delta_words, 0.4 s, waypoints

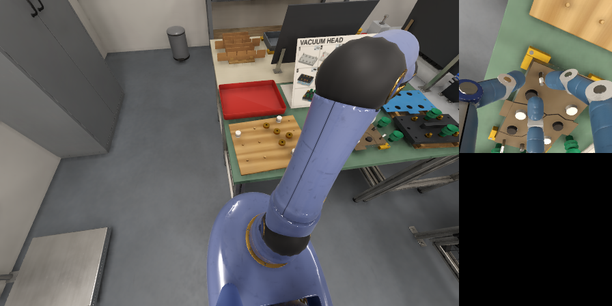R 410 506 400, 0 100 1, -6 -1 100, 25, tips 0 -21 147, 17 10 146, -17 10 146. Base. Head -9 57. Camera 635, 0 84 54, 100 0 0

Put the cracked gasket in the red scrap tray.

R right 21 down 5 near 5 tipaway 2 cw 20 tipleft 7 open 1t500500500i501500500m500500500 B500500500 E500499
